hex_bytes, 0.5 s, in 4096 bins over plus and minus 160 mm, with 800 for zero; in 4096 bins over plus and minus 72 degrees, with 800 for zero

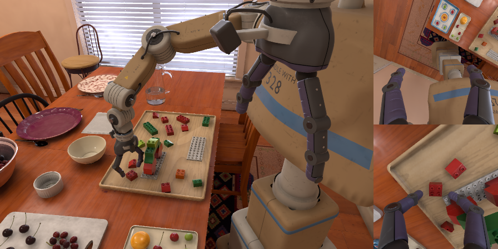R -217 644 688, 0 100 0, 68 0 73, 53, tips 0 -35 146, 0 34 147. L 107 182 260, 0 100 0, -34 0 94, 126, tips 0 75 146, 0 -74 147. Base. Camera 695, -1 55 84, 100 1 0

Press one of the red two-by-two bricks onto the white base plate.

7FE7F78DD7FF7FF7F2B138008668008007968098017FA7FF800800800000800800800800800800800800800
